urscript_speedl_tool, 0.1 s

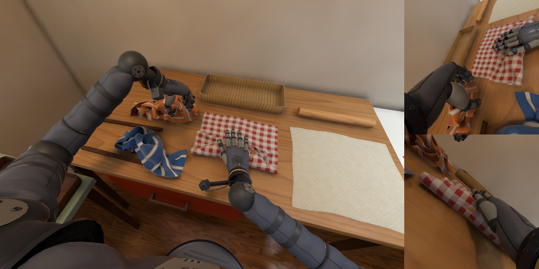R 103 581 342, 4 87 49, 5 -49 87, 28, tips 56 104 74, 27 143 97, 4 150 106, -18 145 98, -40 123 85. L -76 437 450, 0 100 0, -86 0 -51, 50, tips 15 -15 124, 21 -79 125, 4 -79 126, -13 -80 122, -27 -82 110. Base. Head 15 52. Camera 1409, 0 79 62, 100 0 0

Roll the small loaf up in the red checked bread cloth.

speedl(in_tool([-0.007, 0.025, 0.019, 0.00, 0.00, 0.00]), a=5) # right
rq_move(181) # right
set_thumb([0.000, 0.000, 0.000]) # right
set_index([0.000, 0.000, 0.000]) # right
set_middle([0.000, 0.000, 0.000]) # right
set_ring([0.000, 0.000, 0.000]) # right
set_little([0.000, 0.000, 0.000]) # right
speedl(in_tool([0.000, 0.000, 0.000, 0.00, 0.00, 0.00]), a=5) # left
rq_move(123) # left
set_thumb([0.000, 0.000, 0.000]) # left
set_index([0.000, 0.000, 0.000]) # left
set_middle([0.000, 0.000, 0.000]) # left
set_ring([0.000, 0.000, 0.000]) # left
set_little([0.000, 0.000, 0.000]) # left
set_base([0.000, 0.000, 0.00])
set_head([0.00, 0.00])
